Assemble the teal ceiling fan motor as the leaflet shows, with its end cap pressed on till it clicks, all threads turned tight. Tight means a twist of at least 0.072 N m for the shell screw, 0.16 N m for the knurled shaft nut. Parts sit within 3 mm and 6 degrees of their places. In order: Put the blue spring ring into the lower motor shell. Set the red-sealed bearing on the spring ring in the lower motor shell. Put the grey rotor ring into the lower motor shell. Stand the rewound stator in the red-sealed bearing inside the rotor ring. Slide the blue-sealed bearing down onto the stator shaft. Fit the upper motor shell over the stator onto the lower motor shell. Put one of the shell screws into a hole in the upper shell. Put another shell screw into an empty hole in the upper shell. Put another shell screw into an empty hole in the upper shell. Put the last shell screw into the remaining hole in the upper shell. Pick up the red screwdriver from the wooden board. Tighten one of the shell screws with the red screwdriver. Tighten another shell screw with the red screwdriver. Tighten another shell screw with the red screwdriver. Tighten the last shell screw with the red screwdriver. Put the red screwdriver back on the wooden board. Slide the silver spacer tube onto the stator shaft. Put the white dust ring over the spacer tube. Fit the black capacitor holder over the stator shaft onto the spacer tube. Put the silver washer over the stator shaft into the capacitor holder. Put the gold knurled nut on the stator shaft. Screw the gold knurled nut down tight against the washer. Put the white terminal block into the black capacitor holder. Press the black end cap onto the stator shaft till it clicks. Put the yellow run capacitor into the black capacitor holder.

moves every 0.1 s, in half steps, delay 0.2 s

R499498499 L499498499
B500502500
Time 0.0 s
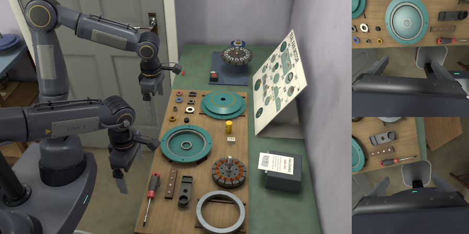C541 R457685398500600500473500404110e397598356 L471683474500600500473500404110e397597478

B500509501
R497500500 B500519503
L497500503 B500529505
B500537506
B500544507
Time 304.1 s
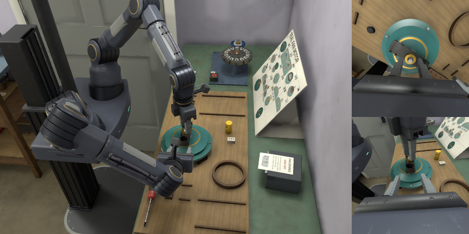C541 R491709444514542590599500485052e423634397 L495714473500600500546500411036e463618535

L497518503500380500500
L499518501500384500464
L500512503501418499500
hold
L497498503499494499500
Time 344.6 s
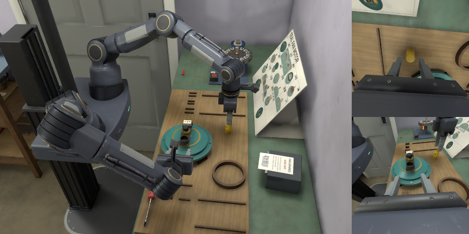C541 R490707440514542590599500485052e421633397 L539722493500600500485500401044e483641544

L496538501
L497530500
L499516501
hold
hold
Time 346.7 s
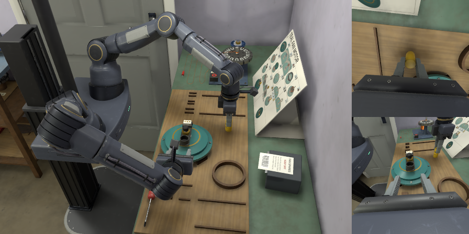C541 R490707440514542590599500485052e421633396 L538725493501600500486500401026e484642545

L430432456
L419446447
L415454446
L411456444e471470481
L411456444
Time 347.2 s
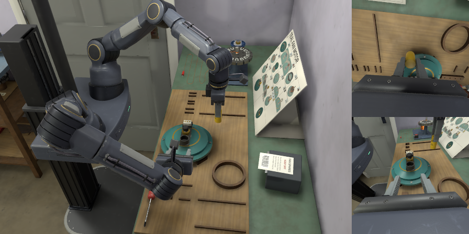C541 R490707440514542590599500485052e421633396 L525705483501600500486500401026e476629543

L412456443
L414464444
L423494452
L440530463
L468548481
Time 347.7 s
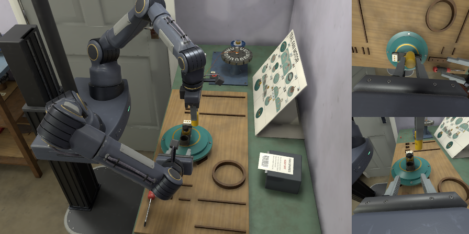C541 R490707440514542590599500485052e421633397 L502694468501600500486500401026e467621537

L487546495
L497526503499502501500
hold
L499498501500500500500
hold
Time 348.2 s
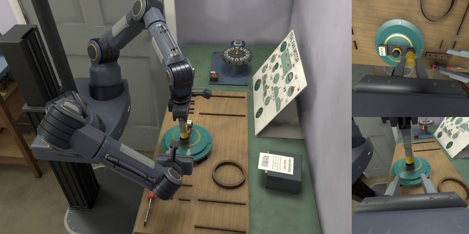C541 R490707440514542590599500485052e421633397 L494704463500600500485500401026e466622533

hold
L500502503
L500508503
L499512501
L497510503
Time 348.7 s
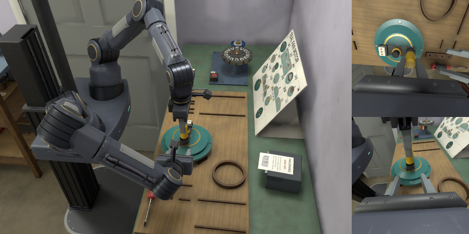C541 R490707440514542590599500485052e421633397 L494704463500600500485500401026e466622533

L497510503
L498510504
L500510503
L499510501
L499510501
